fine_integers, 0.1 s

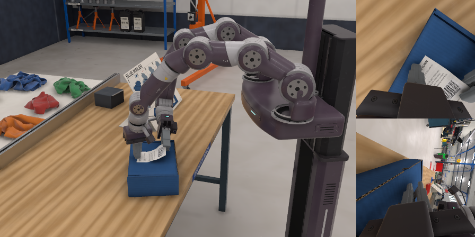R 448 -17 115, 4 92 -39, -16 39 91, 12. L 557 0 98, 7 -21 -98, -95 -30 -1, 0. Base. Camera 536 1307 821, -9 -91 -41, -99 10 -1
44817,-1736,11507,-1650,25127,16668,1200,55744,26,9827,24230,-17792,2744,0,0,0,0

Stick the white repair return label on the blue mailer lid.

43238,-2137,11625,-1343,25036,16647,1200,55689,28,9149,24209,-17779,2735,93,7,7,-1
